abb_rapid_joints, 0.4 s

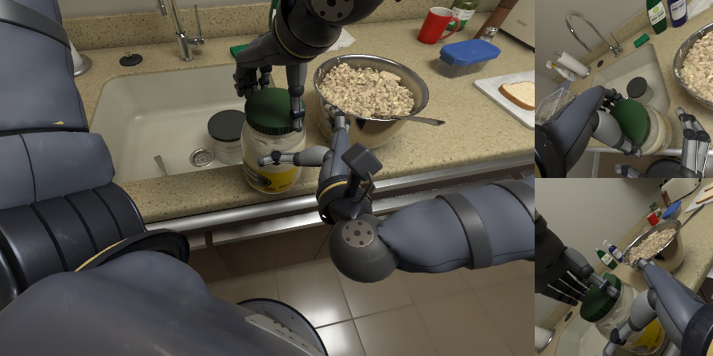R joints 104 5 -112 134 4 -82 -164, 383 168 1060, 20 95 -22, 98 -21 0, 96, tips 15 -36 106, 21 130 107, 4 130 108, -13 131 105, -30 123 85. L joints 145 35 -117 127 -72 103 -39, 389 205 1099, 0 0 -100, -41 -91 0, 93, tips 14 11 123, 21 -96 125, 4 -98 126, -12 -93 122, -28 -90 109. Torso joints 646. Camera 112 40 1346, 48 31 -82, 55 -83 0
T_ROB_R: MoveAbsJ [104.1,5.5,-112.0,134.0,3.7,-82.4,-164.1], vmax, fine, tool0;
T_ROB_R: g_MoveTo 96.0;
T_ROB_R: Set_thumb [14.8,-36.2,106.2];
T_ROB_R: Set_index [21.4,129.9,106.6];
T_ROB_R: Set_middle [3.5,130.4,108.0];
T_ROB_R: Set_ring [-12.8,130.9,104.8];
T_ROB_R: Set_little [-30.1,123.4,85.4];
T_ROB_L: MoveAbsJ [144.7,35.5,-117.3,127.4,-72.5,103.0,-38.6], vmax, fine, tool0;
T_ROB_L: g_MoveTo 92.7;
T_ROB_L: Set_thumb [14.4,10.6,123.4];
T_ROB_L: Set_index [21.1,-96.5,125.1];
T_ROB_L: Set_middle [4.1,-97.7,125.7];
T_ROB_L: Set_ring [-12.3,-93.3,121.8];
T_ROB_L: Set_little [-27.9,-89.9,108.5];
Set_torso [645.6];

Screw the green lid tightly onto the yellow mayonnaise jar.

T_ROB_R: MoveAbsJ [104.1,5.5,-112.1,134.2,3.6,-82.5,-164.1], vmax, fine, tool0;
T_ROB_R: Set_thumb [15.1,-35.7,106.2];
T_ROB_R: Set_index [20.8,129.6,107.5];
T_ROB_R: Set_middle [3.6,130.6,107.9];
T_ROB_R: Set_ring [-12.7,131.1,104.6];
T_ROB_R: Set_little [-30.6,124.9,83.3];
T_ROB_L: MoveAbsJ [144.7,35.3,-117.0,127.4,-72.2,103.2,-38.5], vmax, fine, tool0;
T_ROB_L: g_MoveTo 77.7;
T_ROB_L: Set_thumb [13.1,-33.5,125.5];
T_ROB_L: Set_index [20.2,-68.8,124.2];
T_ROB_L: Set_middle [4.1,-80.9,124.9];
T_ROB_L: Set_ring [-12.2,-88.6,122.4];
